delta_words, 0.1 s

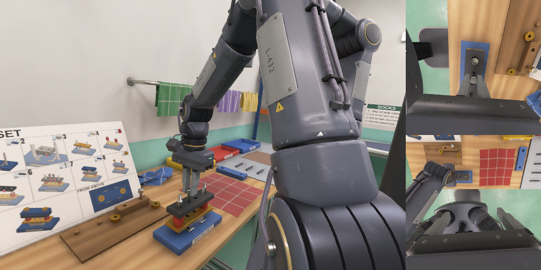R 136 -79 586, 0 100 0, 53 0 85, 110. L -12 271 543, 0 100 0, -80 0 60, 17. Base. Camera 406, 2 20 98, 100 -9 0

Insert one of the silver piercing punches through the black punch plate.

R right 0 tipaway 0 L down 5 close 16 B500500500
